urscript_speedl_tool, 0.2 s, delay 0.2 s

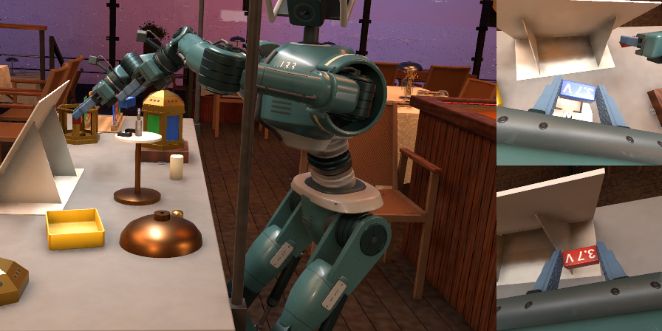R -468 309 1729, -73 67 -15, -20 0 98, 51. L -288 220 1527, -71 67 19, 26 -1 97, 51. Base. Camera 485, 2 24 97, 100 -6 0

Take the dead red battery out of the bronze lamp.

speedl(in_tool([0.000, 0.000, 0.000, 0.00, 0.00, 0.00]), a=5) # right
rq_move(160) # right
speedl(in_tool([-0.078, -0.002, 0.060, 0.00, 0.00, 0.00]), a=5) # left
rq_move(160) # left
set_base([0.000, 0.000, 0.00])
